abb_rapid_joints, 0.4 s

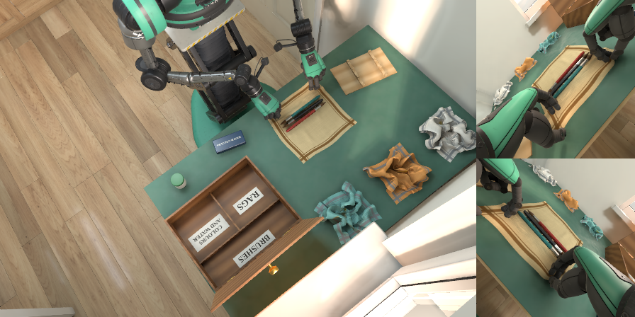R joints 3 12 -44 109 -11 -69 33, 373 12 815, 1 -1 -100, 96 26 0, 0, tips 16 42 123, 23 56 125, 7 55 124, -10 40 60, -21 40 54. L joints -18 40 -15 123 15 -51 21, 365 206 823, 6 1 -100, -96 26 -5, 36, tips 15 -21 125, 24 -72 125, 6 -72 125, -10 -40 66, -22 -39 60. Torso joints 344. Base. Camera 946 -360 2203, -34 11 -93, 59 80 -12
T_ROB_R: MoveAbsJ [3.1,12.4,-44.3,108.7,-10.5,-68.9,33.3], vmax, fine, tool0;
T_ROB_R: g_MoveTo 0.0;
T_ROB_R: Set_thumb [15.7,41.5,122.6];
T_ROB_R: Set_index [23.1,56.0,124.7];
T_ROB_R: Set_middle [6.6,54.8,124.4];
T_ROB_R: Set_ring [-9.8,40.1,59.5];
T_ROB_R: Set_little [-21.0,39.7,53.9];
T_ROB_L: MoveAbsJ [-17.9,39.9,-15.0,123.1,15.1,-51.4,20.5], vmax, fine, tool0;
T_ROB_L: g_MoveTo 35.8;
T_ROB_L: Set_thumb [14.6,-21.4,124.5];
T_ROB_L: Set_index [23.8,-72.4,125.1];
T_ROB_L: Set_middle [6.0,-72.0,125.5];
T_ROB_L: Set_ring [-9.9,-40.1,66.0];
T_ROB_L: Set_little [-21.6,-38.8,59.6];
Set_torso [344.4];
Set_base [0.0,0.0,0.0];

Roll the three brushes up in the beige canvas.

T_ROB_R: g_MoveTo 2.5;
T_ROB_R: Set_thumb [15.6,38.4,123.8];
T_ROB_R: Set_index [23.0,56.6,124.8];
T_ROB_R: Set_middle [6.6,54.8,124.5];
T_ROB_R: Set_ring [-9.7,41.0,61.3];
T_ROB_R: Set_little [-21.4,39.8,55.8];
T_ROB_L: MoveAbsJ [-17.9,39.4,-15.5,121.7,14.6,-50.3,20.3], vmax, fine, tool0;
T_ROB_L: g_MoveTo 36.0;
T_ROB_L: Set_thumb [14.8,-21.5,124.6];
T_ROB_L: Set_index [23.8,-72.5,125.1];
T_ROB_L: Set_middle [5.9,-72.1,125.4];
T_ROB_L: Set_ring [-9.9,-40.1,66.1];
T_ROB_L: Set_little [-21.4,-38.8,59.7];
